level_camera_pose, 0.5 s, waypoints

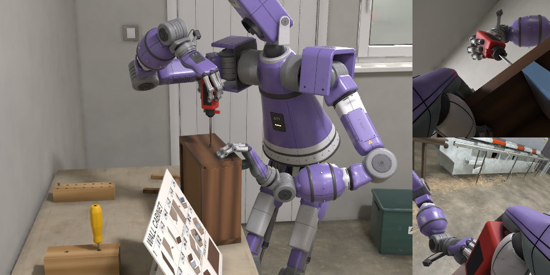R 17 371 1636, 22 97 11, 60 -5 -80, 33, tips -2 21 121, 22 65 124, 6 73 126, -14 67 122. L 36 538 1545, -97 -1 -26, 1 100 -5, 10, tips 15 -34 124, 20 -59 126, 3 -59 125, -13 -58 122. Base. Camera 791, 0 29 96, 100 1 0
R504593659522597511560495420033t500500500i500500500m500500500r500500500 L509635636403499474501600495010t500500500i500500500m500500500r500500500 B500500500

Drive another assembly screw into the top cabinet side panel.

R504595659523597512558496419018t521549479i498475489m499481493r502490497 L509635636404500474501600496000t504464482i499525489m501511495r501509496
